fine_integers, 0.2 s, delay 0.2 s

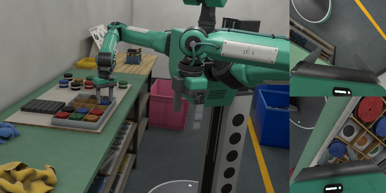R 445 -236 61, 0 0 -100, 95 31 0, 56. L 356 466 268, 0 0 -100, 0 100 0, 110. Base. Camera 726 1153 594, -32 -89 -34, -95 32 5
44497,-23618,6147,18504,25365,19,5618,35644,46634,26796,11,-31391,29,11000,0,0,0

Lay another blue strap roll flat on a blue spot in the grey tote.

44508,-23562,5934,18507,25369,22,6918,35643,46632,26798,10,-31394,14,11000,-10,-14,2
